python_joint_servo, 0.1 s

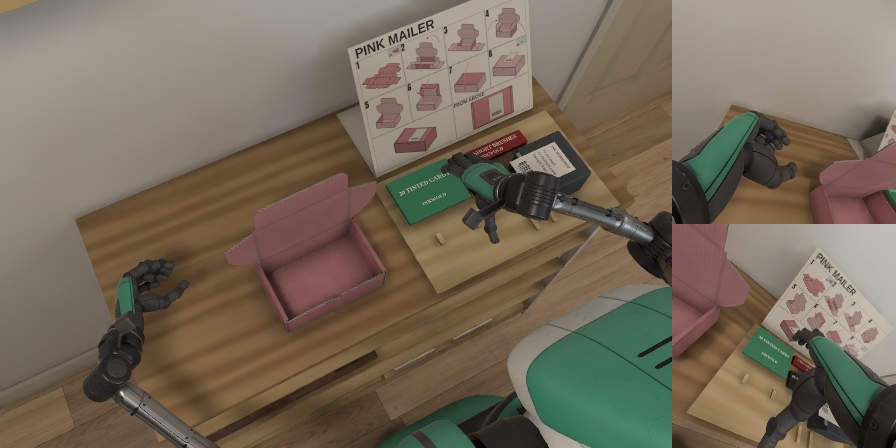R joints 52 38 -39 129 34 -106 54, 466 -123 963, -1 0 -100, 100 -2 -1, 96, tips 15 -36 106, 21 130 107, 4 130 109, -13 130 105, -31 124 85. L joints 30 36 24 79 78 -77 15, 578 418 970, 23 -83 -50, -96 -27 0, 28, tips 15 -25 124, 21 -68 125, 4 -69 125, -12 -69 122, -27 -71 109. Torso joints 227. Base. Camera 90 361 2004, 39 -21 -90, -45 -89 1
right.servo_j([0.900, 0.657, -0.677, 2.248, 0.598, -1.846, 0.938])
right.gripper.move(0.096)
right.move_thumb(0.015, -0.036, 0.106)
right.move_index(0.021, 0.130, 0.107)
right.move_middle(0.004, 0.130, 0.109)
right.move_ring(-0.013, 0.130, 0.105)
right.move_little(-0.031, 0.124, 0.085)
left.servo_j([0.532, 0.627, 0.421, 1.387, 1.366, -1.342, 0.270])
left.gripper.move(0.028)
left.move_thumb(0.015, -0.025, 0.124)
left.move_index(0.021, -0.068, 0.125)
left.move_middle(0.004, -0.069, 0.125)
left.move_ring(-0.012, -0.069, 0.122)
left.move_little(-0.027, -0.071, 0.109)
torso.move(0.227)
base.move(0.000, 0.000, 0.000)

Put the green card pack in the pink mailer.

right.servo_j([0.937, 0.620, -0.696, 2.103, 0.578, -1.769, 0.876])
right.move_thumb(0.015, -0.027, 0.114)
right.move_index(0.021, 0.120, 0.115)
right.move_middle(0.004, 0.120, 0.117)
right.move_ring(-0.013, 0.121, 0.113)
right.move_little(-0.029, 0.119, 0.090)
left.servo_j([0.534, 0.627, 0.419, 1.383, 1.366, -1.341, 0.269])
left.move_middle(0.004, -0.068, 0.125)
left.move_little(-0.028, -0.071, 0.109)
